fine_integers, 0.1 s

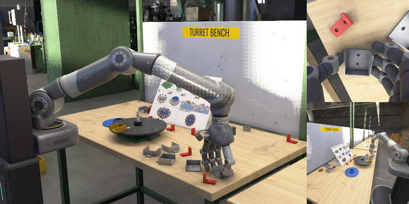R 436 -619 892, 0 0 -100, 32 95 0, 56, tips 0 -39 175, 30 36 177, 0 40 178, -30 39 178. Base. Camera -564 -1423 1450, 63 74 -23, 76 -65 -3
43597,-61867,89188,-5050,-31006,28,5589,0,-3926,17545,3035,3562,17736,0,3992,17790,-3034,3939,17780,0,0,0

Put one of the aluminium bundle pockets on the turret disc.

43620,-61846,90280,-5048,-31008,35,4022,0,-2940,17346,3034,3106,17745,0,3075,17704,-3034,3132,17691,14,0,5
